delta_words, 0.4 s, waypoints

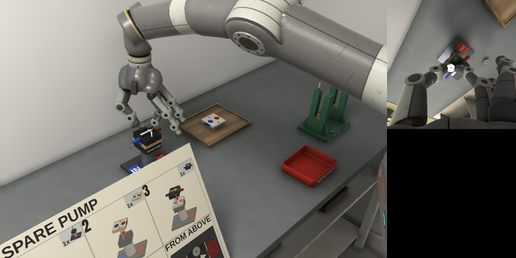R -123 655 971, 0 100 0, 99 0 -16, 14, tips 0 -21 175, 30 106 171, 0 16 178, -30 106 171. Base. Camera 803, 2 57 82, 100 -3 0

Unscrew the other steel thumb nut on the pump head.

R down 1 ccw 52 close 14t500506498i500492504m500491496r500492505 B500500500
